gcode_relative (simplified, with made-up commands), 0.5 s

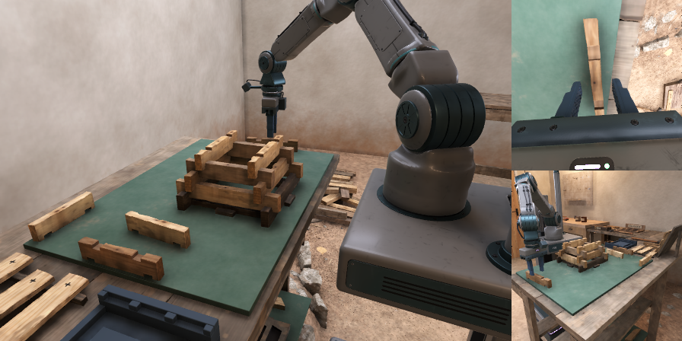R 528 -360 77, 0 1 -100, 21 -98 -1, 44. Base. Camera 88 676 423, 40 -83 -40, -90 -43 -2

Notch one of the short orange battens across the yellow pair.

G91 G1 X-1.8 Y1.0 Z-35.8
